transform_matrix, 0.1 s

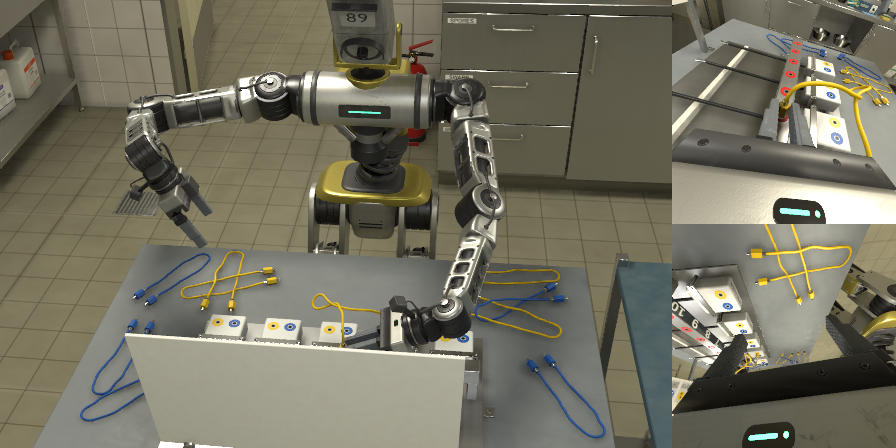R 380 -320 202, -8 46 -88, -98 -18 0, 110. L 623 28 109, 9 -93 -36, -100 -9 0, 15. Base. Camera 1820 221 1240, -81 -14 -57, -15 99 -4
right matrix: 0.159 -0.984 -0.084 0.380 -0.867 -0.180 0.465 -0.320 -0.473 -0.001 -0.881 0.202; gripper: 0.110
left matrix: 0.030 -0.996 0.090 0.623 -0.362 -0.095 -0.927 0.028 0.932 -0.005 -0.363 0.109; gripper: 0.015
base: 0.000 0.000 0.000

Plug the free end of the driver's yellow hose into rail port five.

right matrix: 0.160 -0.984 -0.084 0.380 -0.867 -0.180 0.465 -0.320 -0.473 -0.002 -0.881 0.203
left matrix: 0.029 -0.995 0.091 0.623 -0.363 -0.096 -0.927 0.028 0.931 -0.006 -0.365 0.109; gripper: 0.000
